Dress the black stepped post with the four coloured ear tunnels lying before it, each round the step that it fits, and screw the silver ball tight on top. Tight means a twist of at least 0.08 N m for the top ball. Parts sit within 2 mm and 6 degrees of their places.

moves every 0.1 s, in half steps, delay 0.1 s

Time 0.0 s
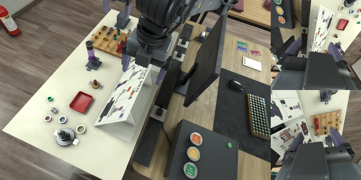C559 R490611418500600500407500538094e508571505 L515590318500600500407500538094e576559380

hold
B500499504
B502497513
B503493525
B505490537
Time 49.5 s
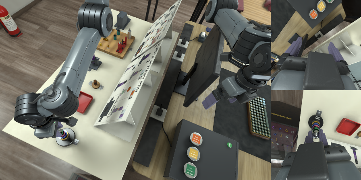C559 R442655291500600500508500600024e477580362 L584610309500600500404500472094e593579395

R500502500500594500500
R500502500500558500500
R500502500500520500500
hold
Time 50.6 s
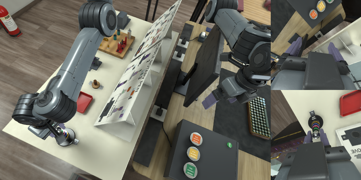C559 R442656292500600501551500586034e480577358 L584610309500600500404500472094e593579395

R500500500500476500500
R500500500500436500500
R500500500499410498500
R500500500499400498500
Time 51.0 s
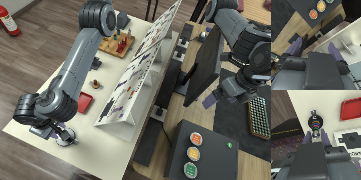C559 R442656291500600501512499599034e478580361 L584610309500600500404500472094e593579395

R500500500500400500500
R500500500500400500500
R500500500499400498500
R500500500499400498500
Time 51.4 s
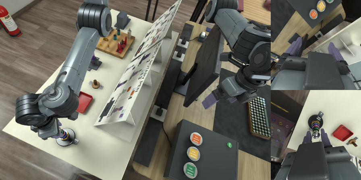C559 R442655291500600501447499585034e474585368 L584610309500600500404500472094e593579395

R500500500498400501500
R500500500498402501500
R500500500499402498500
R500498500499402498500
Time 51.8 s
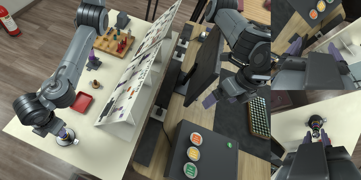C559 R442655291500600500403500524034e471589374 L584610309500600500404500472094e593579395

R500498500500400500500
R500500500500400500500
R500500500500402500500
R500500500499402498500
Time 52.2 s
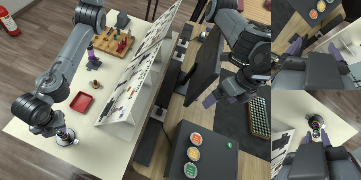C559 R442655291500600500413500450034e469590377 L584610309500600500404500472094e593579395

R500500500499400498500
R500500500500400500500
R500500500500424500500
R500500500500466500500
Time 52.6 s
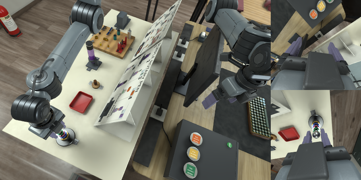C559 R442655291500600500471500404034e466590378 L584610309500600500404500472094e593579395

hold
R500500500499500498500
R500500500499500498466
hold
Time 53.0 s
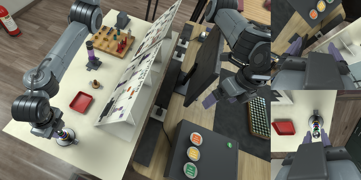C559 R442655292500600500479500402034e466590378 L584610309500600500404500472094e593579395

hold
hold
hold
hold
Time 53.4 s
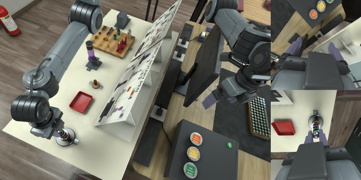C559 R442655291500600500479500402024e466590378 L584610309500600500404500472094e593579395

R500500500500524500500
R500500500500564500500
R500500500500592500500
R500500500500600500500
